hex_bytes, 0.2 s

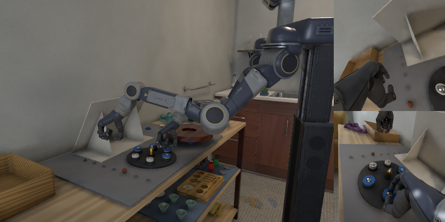R 4 411 1093, 5 94 -35, -99 -1 -15, 8, tips 18 29 105, 18 61 106, 7 43 73, -9 40 65, -21 39 59. L -218 316 920, 2 100 -1, 98 -2 -20, 9, tips 18 -30 106, 18 -64 108, 6 -43 74, -10 -41 66, -22 -39 59. Base. Camera 455, 0 20 98, 100 -1 0

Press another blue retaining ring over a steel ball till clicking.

7D87F486A800800800F4C8058098057FE8008118008008068008008077F67F77FD8038067FB800800800E7C800800800800800800800800800800800800800800800800800800
